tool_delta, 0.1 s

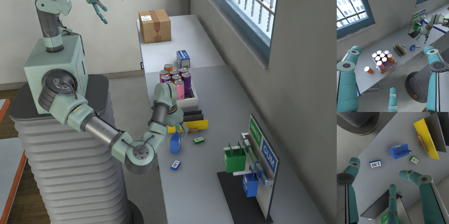R -1 884 1112, 16 96 21, 89 -24 40, 74, tips 0 -85 145, 21 12 147, -21 12 147. L -298 498 1592, 74 58 -34, -15 -34 -93, 142, tips 0 82 147, 71 -41 147, -71 -41 147. Base. Camera 1047, -2 57 82, 100 4 0

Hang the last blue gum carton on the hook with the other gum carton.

R547500511503481465501t500500500i499500500m501500500 L500500500500500500500 B500500500
